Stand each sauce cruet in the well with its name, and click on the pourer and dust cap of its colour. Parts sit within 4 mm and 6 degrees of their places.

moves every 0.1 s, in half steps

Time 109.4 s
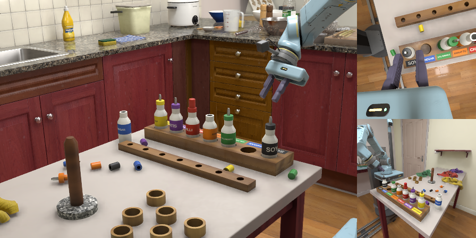C519 R553585533451577459426488566030e600507484

R534534434528490475500e493444433
R532544440528490475500
R527556449528488475500
R526566460527488474500
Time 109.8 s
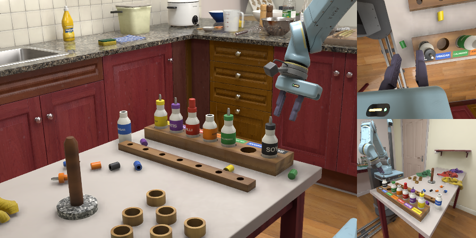C519 R560595519469592475419488557030e597497472

R520574470524490475500
R518580478525490473500
R514582487528488472500
R508574493524488475500
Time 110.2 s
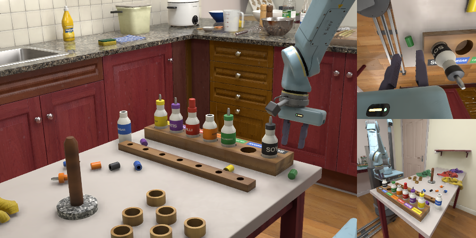C519 R564612514489599492413494549030e589497472

R506566497520490477500
R503548502516492481500
R502524501
R500504500504500498500
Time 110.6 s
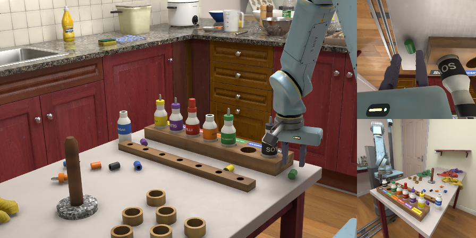C519 R564622514501600502410500543030e579500475

hold
hold
R501524503500502500500
R502544501500504500500
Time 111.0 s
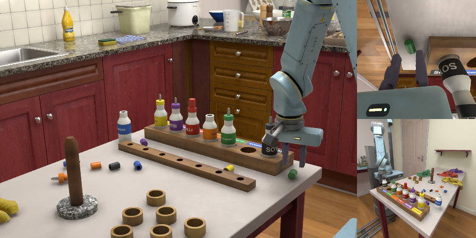C519 R565624514501600503410500544030e578501476

R503544499498504499500
R505526499
hold
R501504498
